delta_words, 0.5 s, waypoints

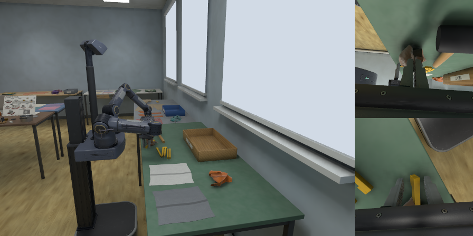R -254 670 1663, 1 100 0, -96 1 27, 36. L -271 611 1984, 15 66 -74, 98 0 20, 2. Base. Camera 688, 0 25 97, 100 0 0

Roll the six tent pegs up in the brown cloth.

R down 1 tipaway 0 close 36 L down 1 tipaway 0 close 2 B500500500
